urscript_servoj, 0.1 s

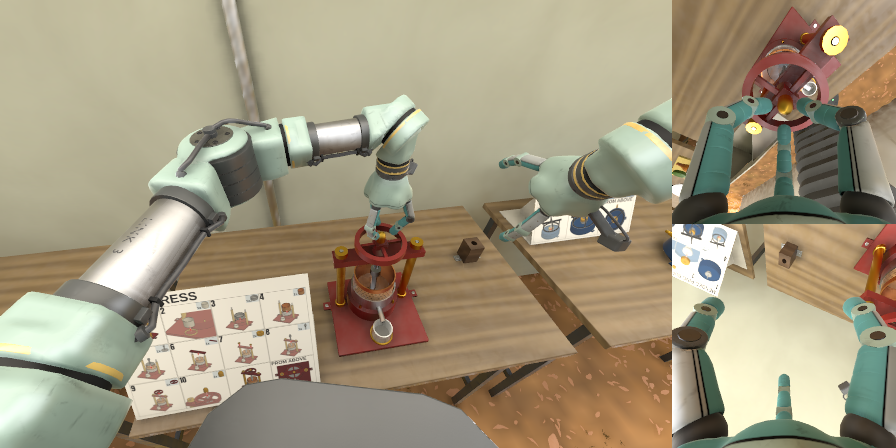R joints 102 61 -84 130 -152 111 123, 515 -306 438, 65 -12 -75, 7 99 -11, 140, tips 0 -78 147, 68 39 147, -68 39 147. L joints 93 1 -89 70 -125 112 -62, 542 -56 316, 1 0 -100, -9 -100 0, 33, tips 0 25 146, 21 -12 146, -21 -12 146. Torso joints 499. Base. Head 6 44. Camera 109 5 739, 71 7 -70, 10 -100 0
servoj([1.7800, 1.0711, -1.4710, 2.2776, -2.6501, 1.9288, 2.1463]) # right
rq_move(3) # right
set_thumb([0.000, -0.078, 0.147]) # right
set_index([0.068, 0.039, 0.147]) # right
set_middle([-0.068, 0.039, 0.147]) # right
servoj([1.6218, 0.0244, -1.5516, 1.2248, -2.1737, 1.9493, -1.0898]) # left
rq_move(195) # left
set_thumb([0.000, 0.025, 0.146]) # left
set_index([0.021, -0.012, 0.146]) # left
set_middle([-0.021, -0.012, 0.146]) # left
set_torso([0.499])
set_base([0.000, 0.000, 0.0000])
set_head([0.0988, 0.7643])

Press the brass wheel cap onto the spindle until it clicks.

servoj([1.7806, 1.0703, -1.4713, 2.2789, -2.6509, 1.9301, 2.1472]) # right
rq_move(4) # right
set_thumb([0.000, -0.079, 0.147]) # right
set_index([0.068, 0.038, 0.147]) # right
servoj([1.6925, 0.0865, -1.5328, 1.3328, -2.1772, 1.9590, -1.0747]) # left
rq_move(127) # left
set_thumb([0.000, 0.046, 0.146]) # left
set_index([0.040, -0.023, 0.146]) # left
set_middle([-0.040, -0.023, 0.146]) # left
set_base([0.000, 0.000, 0.0001])
set_head([0.0976, 0.7644])
